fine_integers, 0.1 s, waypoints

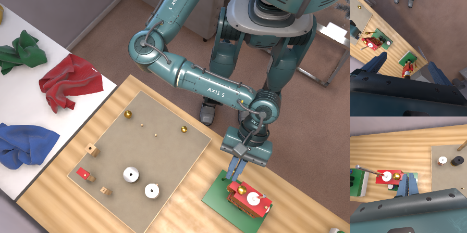R 568 -133 1038, 61 -18 -77, -29 -96 -2, 4. L 512 205 1315, 0 0 -100, 0 100 0, 110. Base. Camera 685 -266 1767, -34 -4 -94, -10 99 0
56796,-13282,103752,28433,-4362,10275,443,51239,20522,131543,0,31390,-4,11000,0,0,0

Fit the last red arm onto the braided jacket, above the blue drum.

55563,-16537,102010,27742,-8531,7569,781,51236,20461,131562,-3,31394,-1,11000,8,7,0
